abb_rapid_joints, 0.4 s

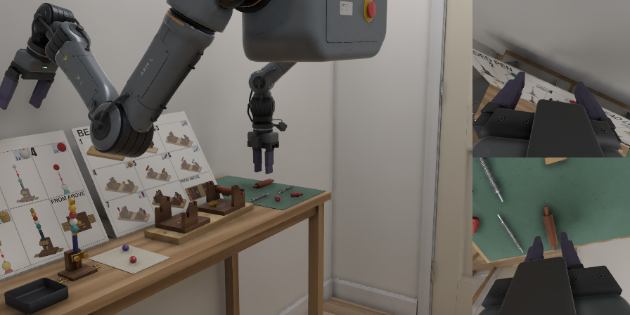R joints 78 56 -119 77 -51 1 25, 457 -461 60, 0 0 -100, 100 -4 0, 34. L joints 29 13 -11 104 6 -104 16, 614 291 344, 48 21 -85, 26 -96 -8, 94. Torso joints 625. Base. Camera -584 1007 464, 61 -77 -20, -79 -61 -2
T_ROB_R: MoveAbsJ [77.6,56.4,-118.7,77.4,-50.6,1.1,25.3], vmax, fine, tool0;
T_ROB_R: g_MoveTo 34.2;
T_ROB_L: MoveAbsJ [29.2,13.4,-10.7,104.4,5.7,-104.0,16.1], vmax, fine, tool0;
T_ROB_L: g_MoveTo 94.0;
Set_torso [625.0];
Set_base [0.0,0.0,0.0];

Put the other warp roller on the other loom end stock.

T_ROB_R: MoveAbsJ [73.1,53.8,-118.4,72.9,-46.6,1.7,24.6], vmax, fine, tool0;
Set_base [0.1,0.0,0.0];
